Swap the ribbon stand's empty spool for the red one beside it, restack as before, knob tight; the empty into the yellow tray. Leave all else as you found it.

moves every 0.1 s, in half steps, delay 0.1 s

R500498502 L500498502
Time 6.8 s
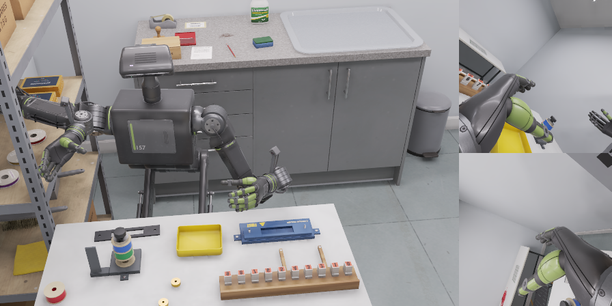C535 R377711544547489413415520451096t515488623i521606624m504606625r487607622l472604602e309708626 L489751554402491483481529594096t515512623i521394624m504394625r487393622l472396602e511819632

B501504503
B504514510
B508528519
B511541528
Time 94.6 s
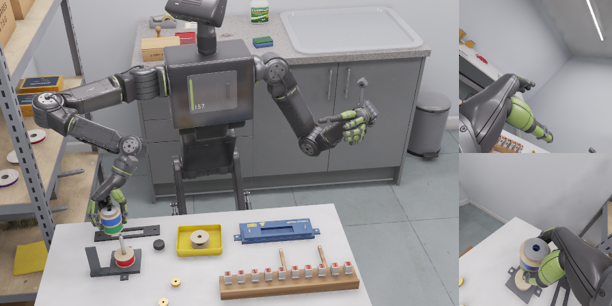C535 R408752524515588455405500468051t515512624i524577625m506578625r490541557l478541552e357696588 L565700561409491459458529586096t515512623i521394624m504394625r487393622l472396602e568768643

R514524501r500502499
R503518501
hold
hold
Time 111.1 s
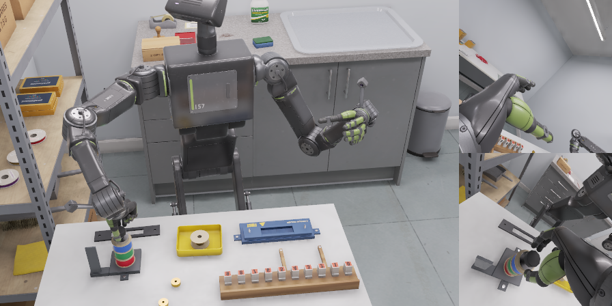C535 R412759523501600500489500599047t515516624i524578625m506577625r490540566l479539559e386695564 L565700561409491459458529586096t515512623i521394624m504394625r487393622l472396602e568768643

R498498501499396503500
R499498503500396500500
R499496503500396500500e487472510
R499498503500396500500
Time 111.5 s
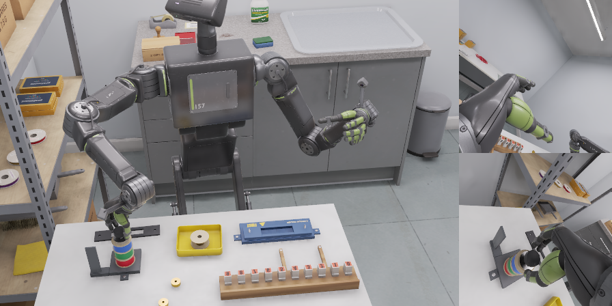C535 R412759523500600500422500563047t515516624i524578625m506577625r490540566l479539559e388690563 L565700561409491459458529586096t515512623i521394624m504394625r487393622l472396602e567768643

R498498501502396499500
R497500502502396499500
R498498501500396500500
R499498503500396500500e444486542
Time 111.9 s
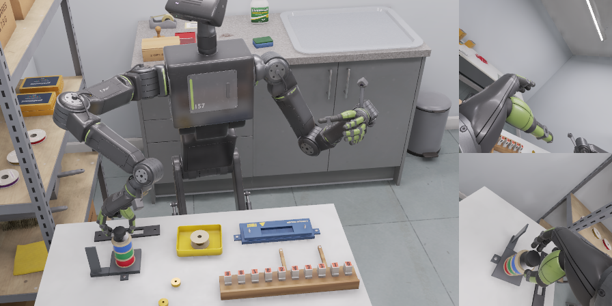C535 R412759523500600500401500490047t515516624i524578625m506577625r490540566l479539559e381685568 L565700561409491459458529586096t515512623i521394624m504394625r487393622l472396602e567768643

R499498503500396500500
R499498503500396500500e424518563
R499500503500396500500
R498498501501396497500e422540583
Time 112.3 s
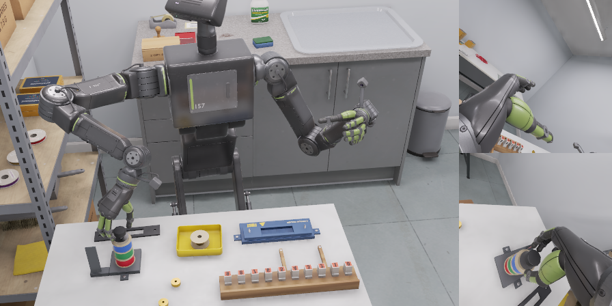C535 R412759524500600500436500423047t515516624i524578625m506577625r490540566l479539559e367685578 L565700561409491459458529586096t515512623i521394624m504394625r487393622l472396602e567768643

R498496501499422498500
R497498502497464499500
hold
R500498500
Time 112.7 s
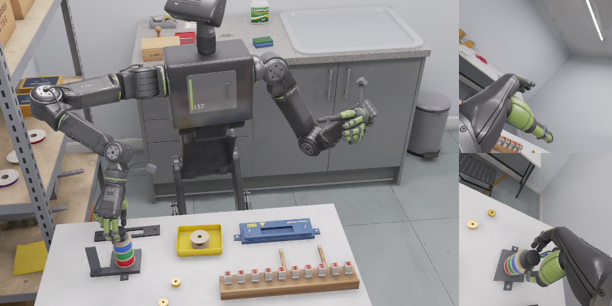C535 R412759524500600499477500403047t515516624i524578625m506577625r490540566l479539559e356691591 L565700561409491459458529586096t515512623i521394624m504394625r487393622l472396602e568769643

Rt500501500i500499500
Rt500505500i500495500m500496500
Ri500495500
Rt500504500i500495500m500496500
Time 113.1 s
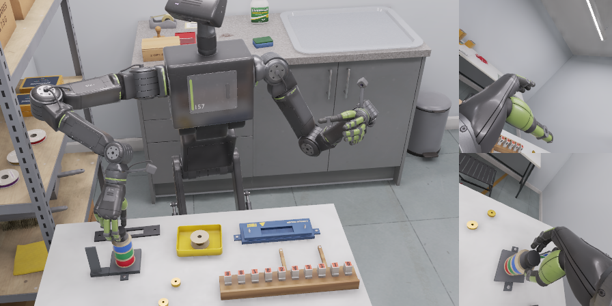C535 R412759523500600500476500403042t515519624i524575625m506575625r490540566l479539559e356691591 L565700561409491459458529586096t515512623i521394624m504394625r487393622l472396602e568768643

Rt500504500i500495500m500496500
Ri500495500m500496500
R501498502501502502500t500503500i500494500m500496500
Rt500504500i500500499m500496500
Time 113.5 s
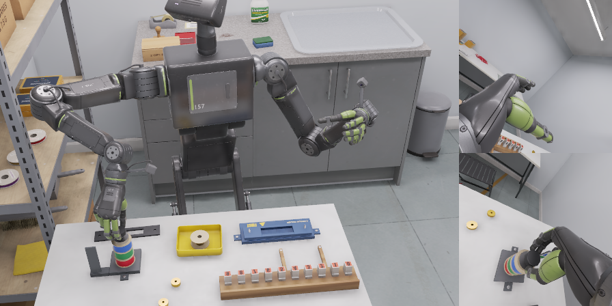C535 R411759523500600500476500403033t515523624i524570626m506570625r490540566l479539559e356691591 L565700561409491459458529586096t515512623i521394624m504394625r487393622l472396602e568769643

R501498502500504500500t500499500m500496500
R499498503500512500500t501508498i499493498m500497499r500500499
R499498503500522500500t502523493i498486497m499491496r500500497l500501498
R502498503500550500500t503529491i498484497m499488495l501500497
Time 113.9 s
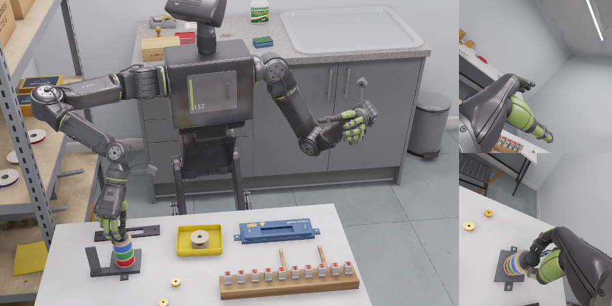C535 R411759523500600500469500405030t515524624i524568625m506568625r490540566l479539559e357691590 L565700561409491459458529586096t515512623i521394624m504394625r487393622l472396602e568769643

R501498502500584500500i498485496r500500497l501500497
R501498502500606500500i498484495r500500497l501500497
R501500502501612502500t504529490i497483495m500487495r500500497
R499500503501612502500t505533487i497482494m500486494r500500497l500500498e575502435
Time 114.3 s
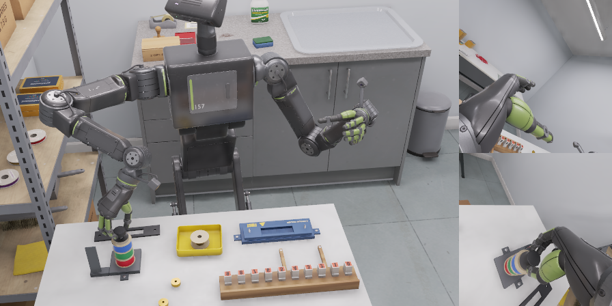C535 R412759523501600500426500433028t514525624i525567625m506567624r490540562l479539556e367689578 L565700561409491459458529586096t515512623i521394624m504394625r487393622l472396602e568769643

R499498503500612500500t506536485i497480493m500484493r500500497l500500498e569498448
R499500503500614500500t506538484i497479493m499483493l500501498e565492457
R499498503501614502500i496479493r500501498e562492464
R499498503498612501500t507537484l500501499e550500471
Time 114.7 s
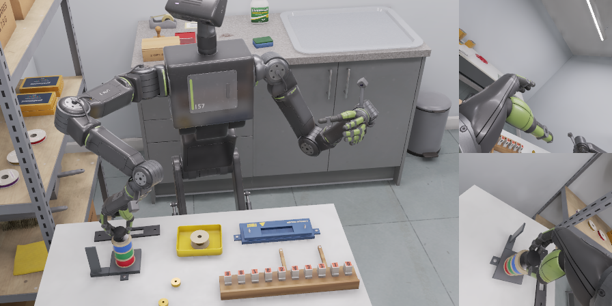C535 R412759523500600500402500521027t514526624i526567625m506568624r491540558l479540553e381689567 L565700561409491459458529586096t515512623i521394624m504394625r487393622l472396602e568768643

R499498503498612501500
R499498503500612500500r499501499l500501499
R499500503500612500500
R499500503499612498500
